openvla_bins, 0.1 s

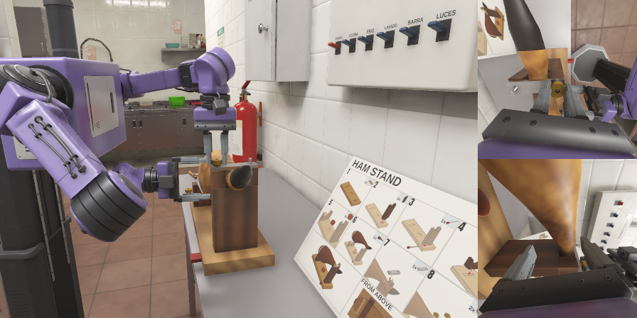R -89 52 843, 100 -2 5, -2 -100 -10, 87. L -53 0 759, 1 97 25, -100 1 1, 27. Base. Camera 469, -1 -97 -25

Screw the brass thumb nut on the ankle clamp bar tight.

128 128 128 128 128 128 237 128 128 128 128 111 124 49 128 128 128
